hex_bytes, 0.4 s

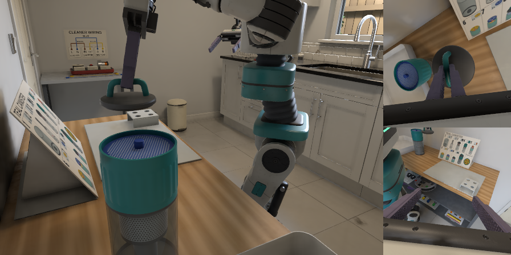R 158 94 1434, -49 48 -72, -81 4 58, 128. L -141 111 587, -14 94 -31, -18 29 94, 13. Camera 429, 0 34 94, 100 -1 0

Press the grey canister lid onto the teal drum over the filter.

80080080080080080000074E55D8768AC6F94B7FFF
